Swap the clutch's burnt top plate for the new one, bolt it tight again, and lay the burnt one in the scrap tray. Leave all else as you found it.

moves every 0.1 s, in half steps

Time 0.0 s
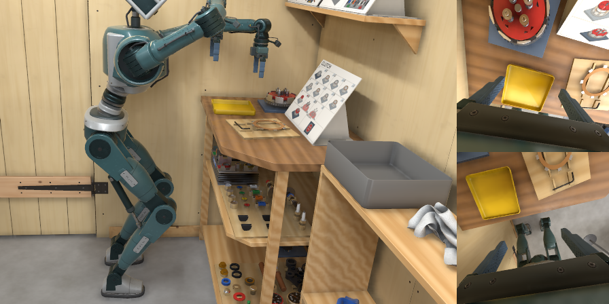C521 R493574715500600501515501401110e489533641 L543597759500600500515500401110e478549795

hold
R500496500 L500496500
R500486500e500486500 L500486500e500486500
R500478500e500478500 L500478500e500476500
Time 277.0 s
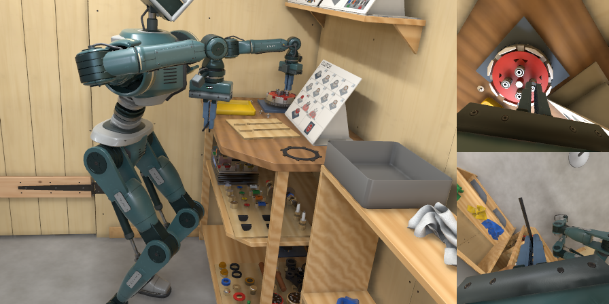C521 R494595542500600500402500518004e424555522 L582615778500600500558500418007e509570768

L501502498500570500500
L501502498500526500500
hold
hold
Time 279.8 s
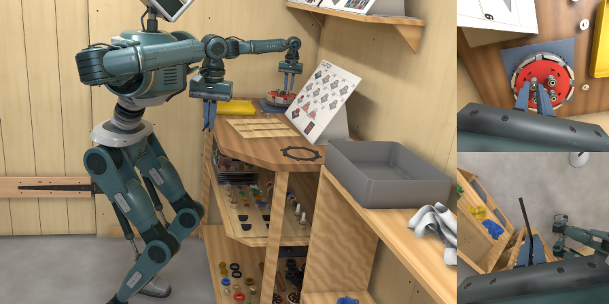C521 R494595542500600500402500517004e424554522 L583615778500600500403500524015e509570767

L500502500500496500500
hold
hold
L500500500500500500484
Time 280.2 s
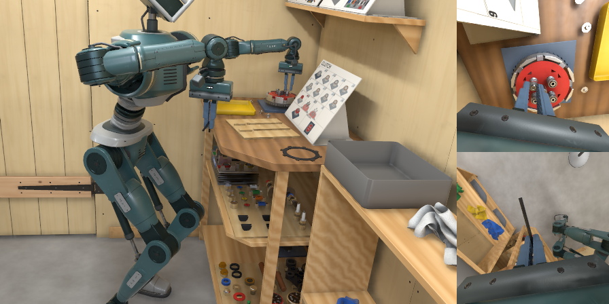C521 R494595542500600500402500517004e424554522 L583615778500600500402500522015e509570767

hold
hold
hold
L503502499500508500500
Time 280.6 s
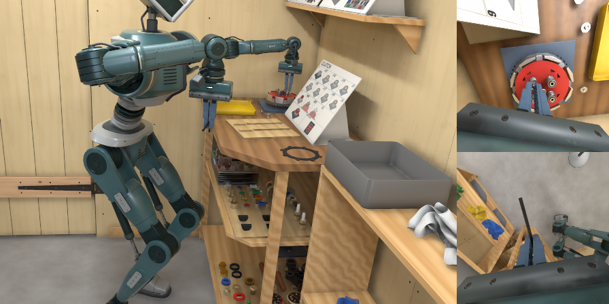C521 R494595542500600500402500517004e424554522 L582615778500600500402500522008e509570768

L503502499500548500500
L503502499500590500500
L503502499500610500500
L503502499498614499500
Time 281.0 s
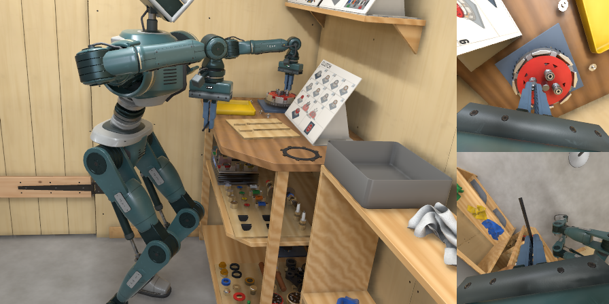C521 R494595542500600500402500518004e424554522 L582615778499600500427499568007e509570767

L503502499499616497500
L503502499499616497500
L503502499501616498500
L503502499500614500500
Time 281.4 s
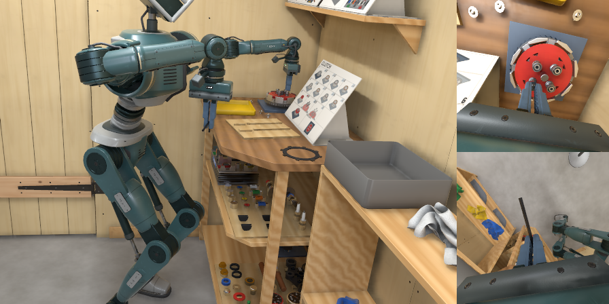C521 R494595542500600500402500518004e424554522 L582615778500600500492500600007e509570768

L503502499498614499500
L503502499498614499500
L503502499498616499500
L503502499500616500500
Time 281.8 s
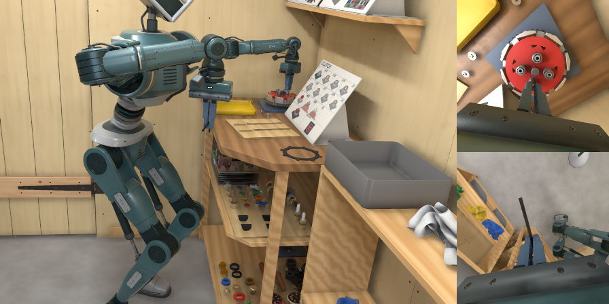C521 R494595542500600500402500518004e424554522 L582616778500600500576500565007e509571767

L503502499499614497500
L503502499498614499500e497494503
L503502499500614500500
L503502499500614500500
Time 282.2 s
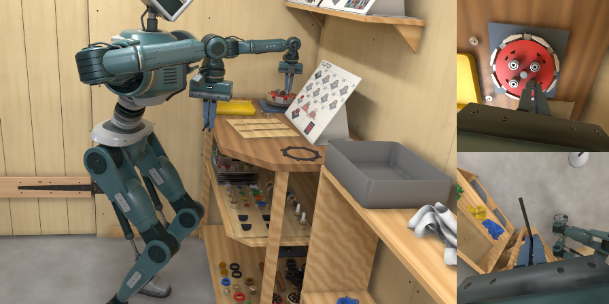C521 R494595542500600500402500517004e424554522 L582616778500600500599500487007e509570768

L503502499500614500500
L503502499498614499500
L503502499498616499500
L503502499498608499500
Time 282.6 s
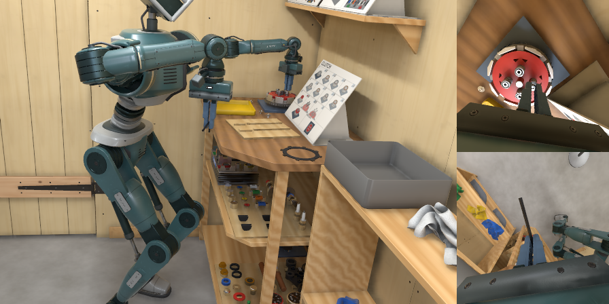C521 R494595542500600500402500518004e424554522 L582616778500600500557500418007e509570768

L503502499501568498500
L503500499501526498500
hold
hold
